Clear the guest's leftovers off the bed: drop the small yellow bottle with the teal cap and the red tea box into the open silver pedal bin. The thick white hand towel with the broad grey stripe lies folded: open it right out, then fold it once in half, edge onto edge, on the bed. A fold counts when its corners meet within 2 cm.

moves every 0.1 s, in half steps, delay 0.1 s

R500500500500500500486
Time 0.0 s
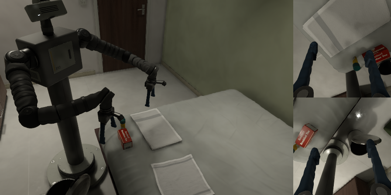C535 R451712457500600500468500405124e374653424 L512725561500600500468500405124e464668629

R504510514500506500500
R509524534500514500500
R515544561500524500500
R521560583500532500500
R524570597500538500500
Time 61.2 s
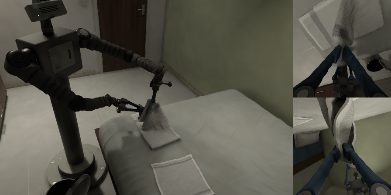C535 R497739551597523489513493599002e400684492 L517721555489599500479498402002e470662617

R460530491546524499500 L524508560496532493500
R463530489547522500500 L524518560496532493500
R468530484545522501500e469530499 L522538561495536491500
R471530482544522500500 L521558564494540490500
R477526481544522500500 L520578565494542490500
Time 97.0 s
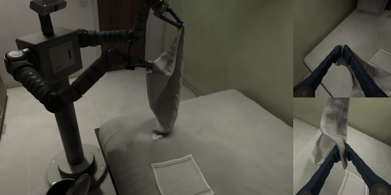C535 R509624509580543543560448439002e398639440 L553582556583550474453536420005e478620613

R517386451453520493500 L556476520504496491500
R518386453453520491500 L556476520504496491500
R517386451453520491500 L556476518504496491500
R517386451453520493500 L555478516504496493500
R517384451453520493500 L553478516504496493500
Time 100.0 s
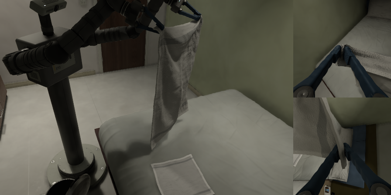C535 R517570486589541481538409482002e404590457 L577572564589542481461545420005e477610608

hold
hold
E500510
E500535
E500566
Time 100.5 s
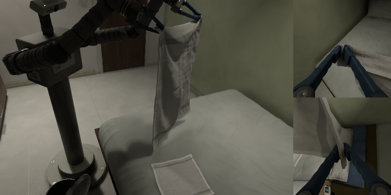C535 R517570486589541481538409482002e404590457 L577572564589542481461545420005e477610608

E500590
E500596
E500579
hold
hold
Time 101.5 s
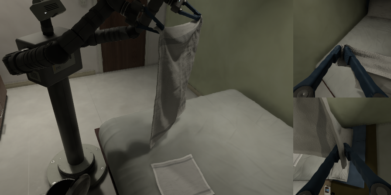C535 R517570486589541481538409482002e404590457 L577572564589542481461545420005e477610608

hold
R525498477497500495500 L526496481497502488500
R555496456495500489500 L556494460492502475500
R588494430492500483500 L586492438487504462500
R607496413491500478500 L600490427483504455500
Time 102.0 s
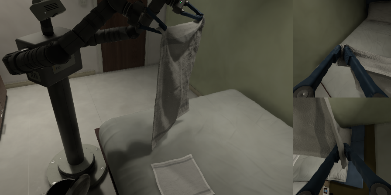C535 R522570483590538480536408483002e404591458 L581572560591536479463546419005e477611607

R603508414488500476500 L606488425482506451500
R587528426491500480500 L600494427482506451500
R542562461495500489500 L569524453487504462500
R496590499500500500500 L526558481493502479500
R456614531504500509500 L481594517500498498500
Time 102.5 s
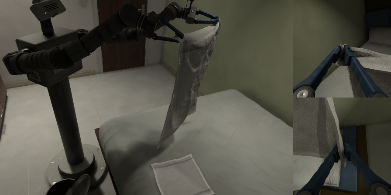C535 R538577470594527479525404488002e408600458 L600574547596506474474546415005e478618600

R435626548508500515500e481560437 L450616541507498513500e502598586
R425632555509500519500 L431630554509496522500e495596598
R422632560509500520500 L422634562512496526500e487586602
R420634560509500520500 L418638563513496528500e480578597
R420634560509500520500 L418638563513496528500e475570594
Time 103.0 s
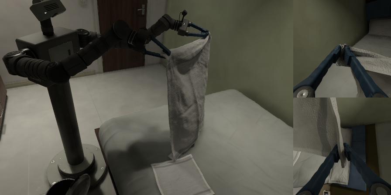C535 R526600479591536480533407484002e405610448 L589595555596517476471547416005e478633614

R420634560509500522500 L418638563513496528500e470560591
R420634560509500522500 L416636563513496530500
R420634560509500522500 L416638563513496530500
R420634560509500520500 L417638565513496530500
R420634560509500520500 L417638565513496530500
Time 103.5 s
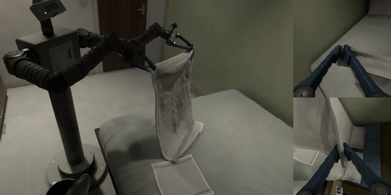C535 R510626491586549483545413478002e402621443 L573623567591536480464547419005e472646633

R420632560509500520500 L417638565513496530500
R420632560509500520500 L416638563511496530500
R420632560509500520500 L416636563511496530500
R420634560509500520500 L416636563511496530500
R420632560509500520500 L417636565513496530500
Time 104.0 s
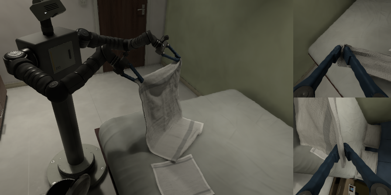C535 R493655504578561487556422473002e401633442 L555652581583554487458546422005e461652653

R420632560509500520500 L417638565514496532500
R420632560509500520500 L417636565514496532500
R420630562509502520500 L415636566514496532500
R418630563509502522500 L414634564511496530500
R416628563511502522500 L412634564509498531500
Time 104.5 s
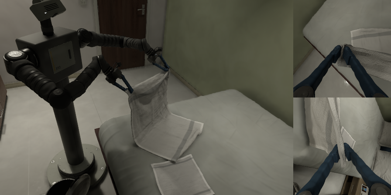C535 R478678515570570490565431469002e401642444 L541676592572569494452544424005e452650664

R416628563511504522500 L413632566507498531500
R414628564511506522500 L411630566505500530500
R414626564511506522500 L411628566503500530500
R414626564514506523500 L411628566503500530500
R413624566514508523500 L409628565501502531500
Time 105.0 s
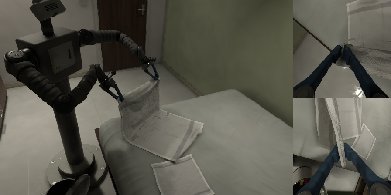C535 R462704527559580494573443462002e401656450 L524702605558582498445537425004e443643676

R415626566514508523500 L409626565501502531500
R413624566514508523500 L407626567501500531500
R412624564514508523500 L409626567501500531500
R413624566516508523500 L409626567501500531500
R411624566516508523500 L407626567499500531500
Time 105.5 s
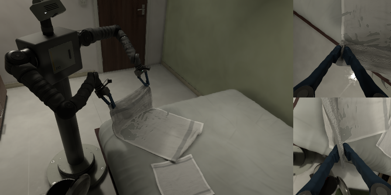C535 R445728540545589499578459453002e399671458 L506728618540592499438526426004e437634681

R411624566516508523500 L408624569499500531500
R411624566516508523500 L407624567499502531500
R411624566514508523500 L407624567501502531500
R413624566514508523500 L407626567501500531500
R414620564514508523500 L409624565501500531500
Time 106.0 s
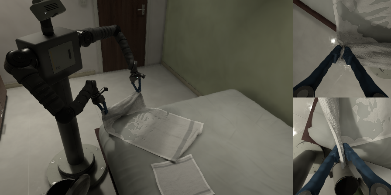C535 R428753553531595505580477445002e391686467 L488752631521598499434513426004e436634682

R416616563515506521500 L412620564501500529500
R421608558515506519500 L417610559500500527500
R433590549512506516500 L430592552501500522500
R449568537509504512500 L448570539502500516500
R469542524506502509500 L467544524500500510500
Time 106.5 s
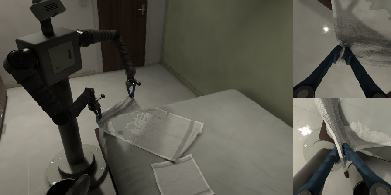C535 R412776565518598513580494440002e380699477 L471776644502600500433501426004e433645682

hold
hold
hold
hold
hold
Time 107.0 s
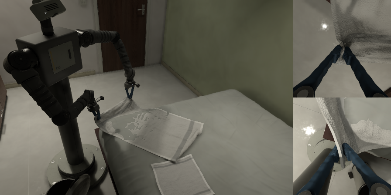C535 R410779567516598515580496440002e379700478 L469779645500600500433500426004e433647681

hold
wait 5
R512476491497500497500 L512476489500500498500
R526450479497498495500e524478480 L526450479501500494500
R545414465493496489500e538462468 L547414466499500488500
R559390455491494488500 L559390455498500484500
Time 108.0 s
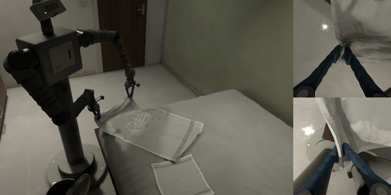C535 R411776566517598514580495440002e380699476 L470776644501600500433501426004e433645682

R568372449490494486500 L570374448498500482500
R573364446490494484500 L571366446500500482500
R573360444488492482500 L575362445499500480500
R575358443488492482500 L575360445499500480500
R575358443488492482500 L577358445499500478500
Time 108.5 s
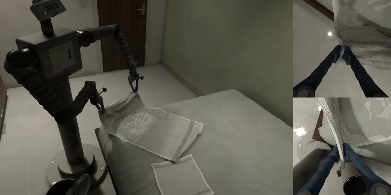C535 R424752556526596510581484444002e390688468 L483752634514599500434509426004e435631683

R575358443488492482500 L577358445499500478500
R575358443488492482500 L577358443499500478500
R575358443488492482500 L577360445499502478500
R575358443488492482500 L577360445501500477500
R575358443488494482500 L575360445501500477500
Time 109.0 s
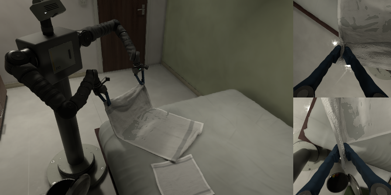C535 R440721543538592503581469451002e401666459 L500721622529596499435519426004e435623683

R575356443490494482500 L575358445501500477500
R575356443490494482500e521400466 L575358445501500477500
R573356446490492482500e513406468 L575356445501500477500
R572354448488492482500e510408473 L574356447501500477500e541572466
R567352451487492480500 L567354451500500475500e544560461
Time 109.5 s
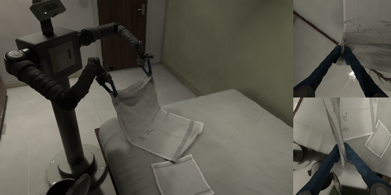C535 R453695533547588500579457457002e405650453 L513696612542591499439527426004e438629681

R555350456487492479500 L558350459500500473500e546544458
R542350467489494480500 L544350469500500475500e544528461
R529350477490496484500 L530350480501498479500
R516350488492498485500 L516352490502498483500
R505350497492500485500e501380506 L506352499505498485500
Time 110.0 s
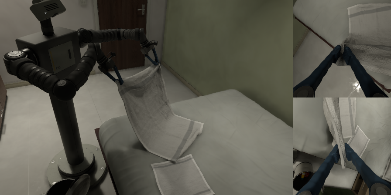C535 R464666525558581495575444464002e407631449 L524667605555583498443536426004e447638674

R495350505492500485500e497380513 L495352505505500485500
R488352511492500485500e494380518 L490354511502500483500
R484358512492500485500e488382519 L487358513502500483500
R484364512494500485500e482390519 L487366513502498483500
R486382510495500487500e481406517 L488382511503498485500
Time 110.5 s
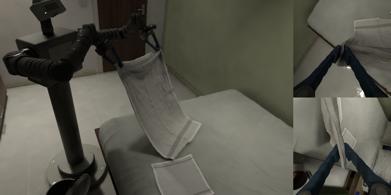C535 R463634526566574491569435468002e405603452 L523635606564577500448543426004e453632668

R490398509495500489500e481422515 L490400509
R491412506e483436514 L492412508502500491500
R493418506496500493500e483444514 L493418506502500491500
R493420506496500493500 L495420505502500491500e508456490
R493420506496500493500 L495422505502500491500e504452493
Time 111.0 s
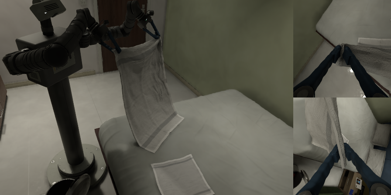C535 R461615528571570489565430469002e402590455 L521616607569572501451547426004e457625664

R495420505496500493500 L495422505502500491500e501448496
R495422503498500492500 L495422505500498492500e501450496
R495424503498500492500 L495424503500498492500e499450494
R495428503498500492500 L495428503500498492500e499454494
R497448503 L497448503e497468497
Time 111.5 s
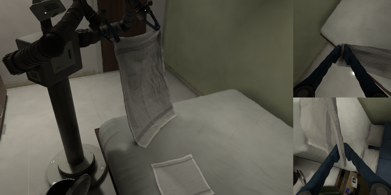C535 R460599529574567488561427470002e398580458 L520601608572569501454550426004e457615663

L499470502501500496500
R500488500
hold
hold
hold
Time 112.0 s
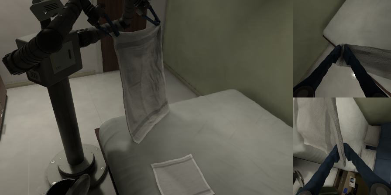C535 R460594529575565488560426471002e398579459 L520596608574567502455551426004e457612663

hold
hold
hold
L500500500501500498500
hold
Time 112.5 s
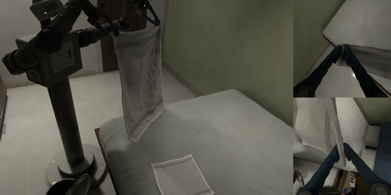C535 R460594529575565488560426471002e398579459 L520596608574567502455551427004e457612663

hold
hold
hold
hold
hold
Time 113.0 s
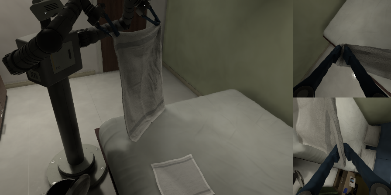C535 R460594529575565488560426471002e398579459 L520596608574567502455551427004e457613663

hold
hold
hold
hold
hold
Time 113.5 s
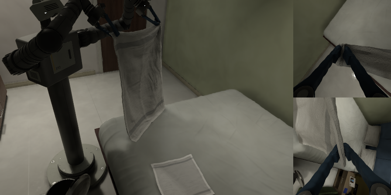C535 R460594529575565488560426471002e398579459 L520596608574567502455551427004e457613663

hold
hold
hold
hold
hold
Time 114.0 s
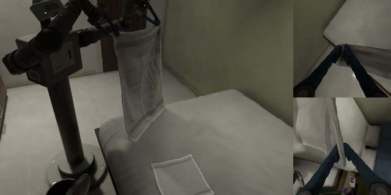C535 R460594529575565488560426471002e398579459 L520596608574567502455551427004e457613663

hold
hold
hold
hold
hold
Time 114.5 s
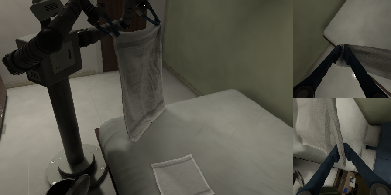C535 R460594529575565488560426471002e398579459 L520596608574567502455551427004e457613663

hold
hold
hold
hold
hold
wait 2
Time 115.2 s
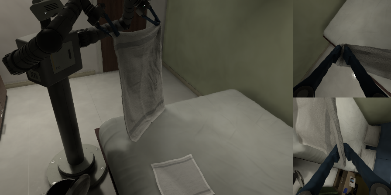C535 R460594529575565488560426471002e398579459 L520596608574567502455551427004e457613663

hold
R503482497498500499500 L505484497500500498500
R506466492 L510470491e504478489
R510450491497500497500 L516458488499500496500e505468485
R512446489 L519456485499500494500e505468485
R512444491499500496500 L523468484498500492500e506482484
R514446489499500494500 L526484479496502493500
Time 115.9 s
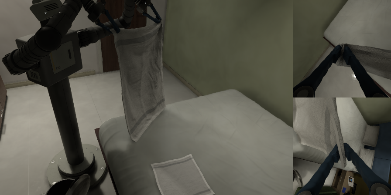C535 R461588528575565487560425472002e397576460 L522591607575566501456551427004e458609661

R521456485499500494500 L530504479
R526474479497500495500 L531522476497502495500
R531504476497500495500 L531536476
R533528474 L531544476497502495500
R533546474499500496500e524556478 L529548477
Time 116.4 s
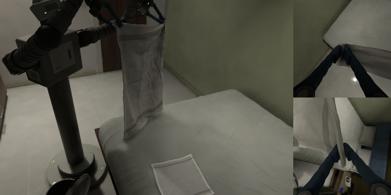C535 R465581525577563486558423473002e397576460 L528591603577564499457551426004e460610658

R533554474499500496500e525560477 L530550479495502497500
R533556476e524562478 L531548476
R533554474499500496500e522560478 L533546474495502497500
R534550471e520560481 L538542470e513532487
R540548468497500497500e518564481 L544540467495502495500e516534482
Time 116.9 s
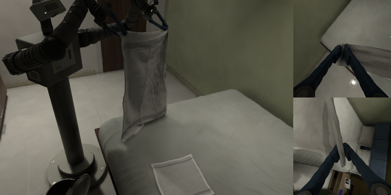C535 R472591520578561486556422473002e401587456 L534601598578563496456550425004e461616658

R549544464497500497500e519568483 L550536461495502495500
R556540458497500497500e519572485 L556532458495502495500
R565534452499500494500e518574488 L561526455494502493500
R568528447499500494500e516574490 L562522450494502493500
R571522444497500495500e515570492 L562520450492502494500
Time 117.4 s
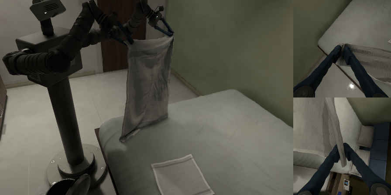C535 R482599512579559486555420474002e405601453 L544608590579561493456548424004e465622653

R571520444497500495500 L563516452493502496500
R568518447497500495500 L561516453493502496500
R561518453 L556514458495502495500
R542512467499500494500 L538510470
R523506482
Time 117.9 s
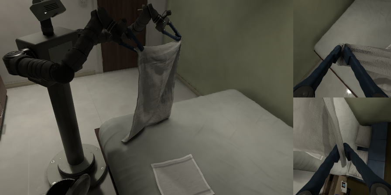C535 R497604501581557485553419475002e407614452 L557612580580558489456546423004e470625643

L507502494
hold
hold
hold
hold
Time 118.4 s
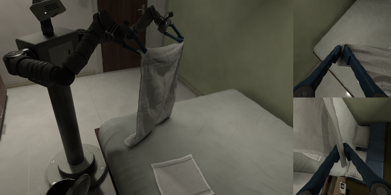C535 R498604499582555485551418475002e407615451 L559612579581558488456546423004e471626642

hold
hold
hold
hold
hold
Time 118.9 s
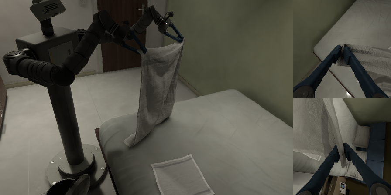C535 R498604499582555485551418475002e407615451 L559612579581558488456546423004e471626642

hold
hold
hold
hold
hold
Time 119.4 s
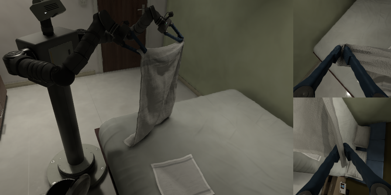C535 R498604499582555485551418475002e407615451 L559612579581558488456546423004e471626642

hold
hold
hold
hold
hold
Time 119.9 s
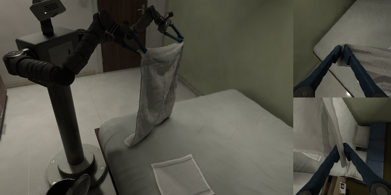C535 R498604499582555485551418475002e407615451 L559612579581558488456546423004e471626642

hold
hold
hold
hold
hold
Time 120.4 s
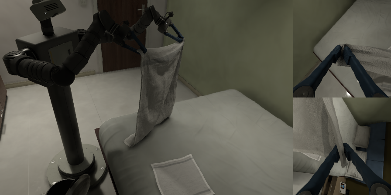C535 R498604499582555485551418475002e407615451 L559612579581558488456546423004e471626642

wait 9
R517520484500502500500 L517518484498502499500
R533542467498504499500 L535538467497504497500
R553566448497506497500 L555562448499506494500
R563576438497508495500 L568574439498506492500
R565582435496508493500 L571578434498506492500
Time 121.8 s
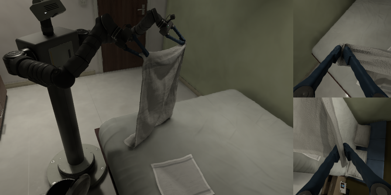C535 R502609496582555483551417475002e407619451 L563617575581557486455545423004e472628640

R566584433496508493500 L572580431498508492500
R568586432496508493500 L572582431498508492500
R568586430496508493500 L572582431498508492500
R566588433496508493500 L572582431498508492500
R567590435496508493500 L572582431498508490500
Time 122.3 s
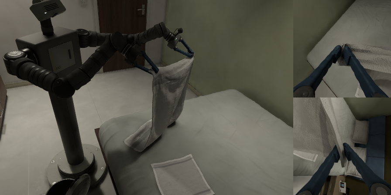C535 R516626483582552477546415474002e406631449 L577633561582554481453546425004e475636630

R565590437496506493500 L570582432497508488500
R563592438 L570584432495506487500
R562594440499502494500 L571584434492504485500
R560596441499500494500 L570584432492504483500
R559598445499500494500 L571584434490504482500
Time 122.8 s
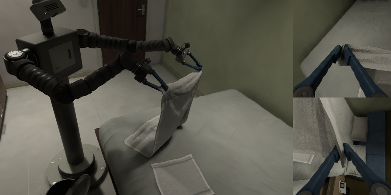C535 R529644470583549473542413474002e406640449 L591649548585548476452547426004e476642617

R555598448497500495500 L567586437489504480500
R549598453 L557592445490502482500
R542596459 L542596459492502485500
R535596465 L523600476
R530594470 L508600492499500494500
